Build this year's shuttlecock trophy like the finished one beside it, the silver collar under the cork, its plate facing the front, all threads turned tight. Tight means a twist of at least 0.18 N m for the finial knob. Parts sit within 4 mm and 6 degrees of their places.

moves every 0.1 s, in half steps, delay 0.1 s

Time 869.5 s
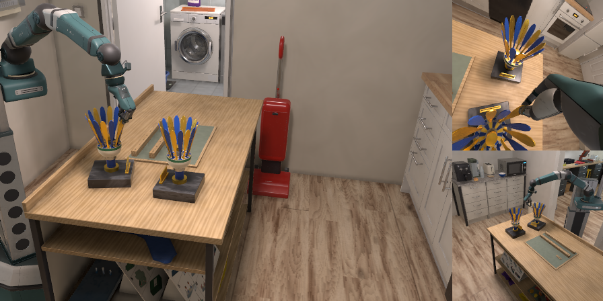C526 R413648611471591528568541439000t516542624i516555625m506544563e338570665

R483498514
R479500515
R483504514
R487508510
R494506506
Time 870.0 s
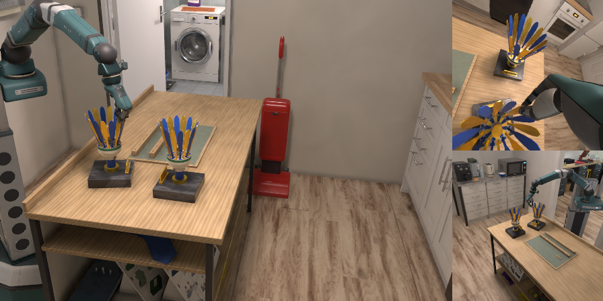C526 R409648614471592528568540439000t515542624i516555625m506544563e335564668

hold
R500500500
hold
Rt501506498i501495498m500501500
Rt500502499i500498499
Rt500499500i500501500m500499500
Rt500497500i500503500m500499500
Rt500495500i499505500
Rt500491500i499508500m500500502
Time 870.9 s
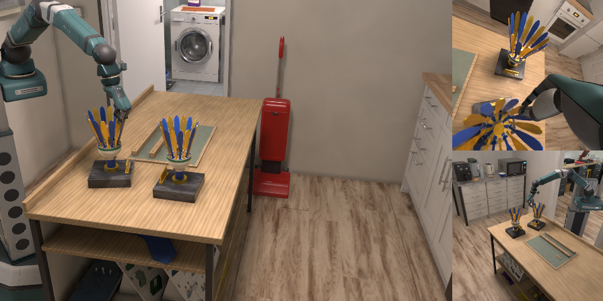C526 R408649615471591528568540439000t515540625i516556625m506544563e335563668

Rt500493500i499505500m500499507
Rt500496500m500500506
R500498500
R504484496i500499500m500500502
R509468495t500494500i500505500m500500502
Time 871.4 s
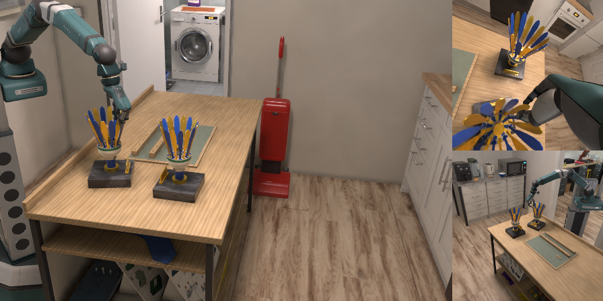C526 R408649615471591528568541439006t515532625i515562625m507543569e335563668

R500458500499500499500t500482500i500517500m500500502
R486454511496500496500t500471500i499528500m500500502
R458456532492500489500t500468500i499531500m500500502
R434464550489500486500t500475499i500524499m500500503
R421466559488500484500t500482498i501517498
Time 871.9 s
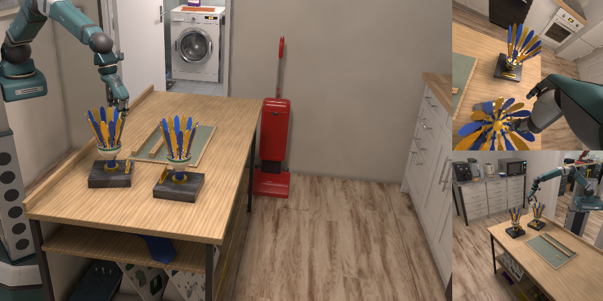C526 R405639617475593525569536438046t515506625i514589626m507543572e329555672

R421466559486500483500
R422468561486500483500
R421470562488500484500
R418472562489500486500
R421472559489502486500
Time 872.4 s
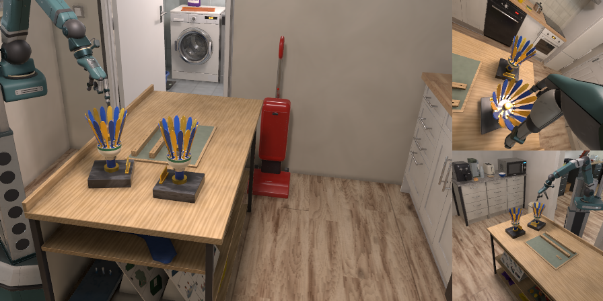C526 R385630632491599512574515434072t515488623i515606624m507543574e305534692

R430474554490500487500
R440478547490500490500
R454486536494500494500
R468494525497500497500
R484498512
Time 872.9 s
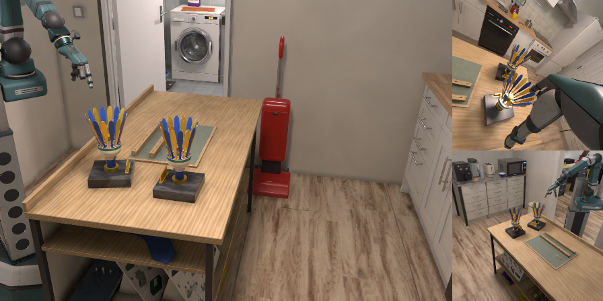C526 R368624645502600503574500433072t515488623i515606624m507543574e284529709

R494500503
hold
R500500500
hold
hold
